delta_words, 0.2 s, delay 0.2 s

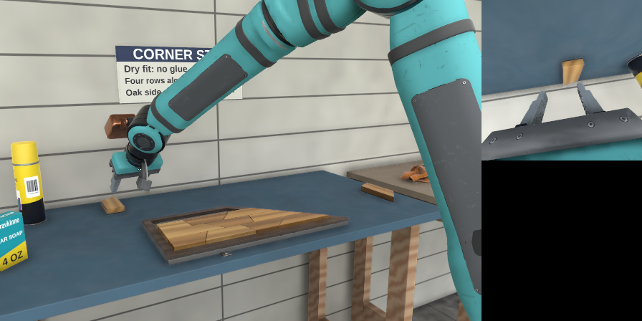R -292 258 955, -44 70 55, -79 -1 -61, 58. Camera 325, 0 20 98, 100 1 0

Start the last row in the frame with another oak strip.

R left 46 down 19 away 14 tipaway 6 cw 8 tipleft 3
